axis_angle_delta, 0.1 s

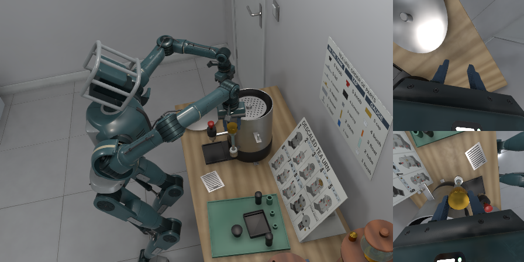R 510 -19 279, 0 0 -100, -100 -6 0, 44. L 490 417 132, 1 0 -100, 65 76 1, 44. Base. Camera 519 -1146 1432, -10 69 -71, 99 2 -11

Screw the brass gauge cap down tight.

right position: -0.1 0.2 -0.1; rotation: -0.05 -0.11 -0.99 4.0; gripper: 5.4
left position: 0.0 0.0 0.0
base: 0.0 0.0 0.0
